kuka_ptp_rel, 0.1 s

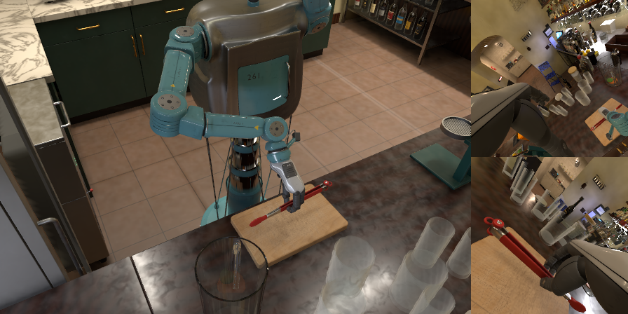R joints 84 37 -98 105 41 -73 81, 524 -153 92, 3 -5 -100, 100 -4 3, 7, tips 14 37 124, 24 58 124, 6 59 125. L joints 152 -20 -85 11 -83 110 -146, 409 -26 641, 0 0 -100, -100 0 0, 96, tips 15 12 123, 21 -106 124, 4 -106 125. Torso joints 432. Camera 1088 -629 926, -65 35 -67, 47 88 0

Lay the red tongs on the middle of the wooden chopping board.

R: PTP_REL {A1 -1.11, A2 -0.67, A3 -0.27, A4 -0.97, A5 -1.04, A6 0.21, A7 0.56}
R: GRIP(0.0)
